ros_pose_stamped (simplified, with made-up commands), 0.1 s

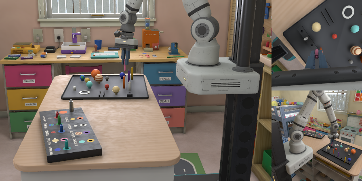R 421 -165 153, 7 11 -99, 85 -53 1, 10. Base. Camera 527 1598 553, -9 -95 -30, -100 9 1
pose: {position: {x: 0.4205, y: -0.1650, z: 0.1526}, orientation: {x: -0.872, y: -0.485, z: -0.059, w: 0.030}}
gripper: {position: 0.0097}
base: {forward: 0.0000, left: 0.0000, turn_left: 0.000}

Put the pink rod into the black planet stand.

pose: {position: {x: 0.4411, y: -0.1139, z: 0.1556}, orientation: {x: -0.883, y: -0.464, z: -0.062, w: 0.034}}
gripper: {position: 0.0000}
base: {forward: -0.0001, left: 0.0000, turn_left: 0.000}
